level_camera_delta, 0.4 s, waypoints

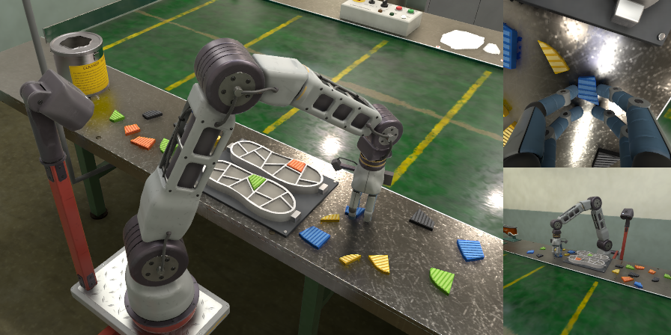R 284 865 919, -1 100 0, 35 0 94, 25, tips 18 -19 147, 18 21 146, -18 14 145, -18 -14 145. Camera 879, 1 62 78, 100 -2 0

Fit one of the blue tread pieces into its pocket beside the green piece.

R488471503500501500485t500506499i500494499m500499500r500501500
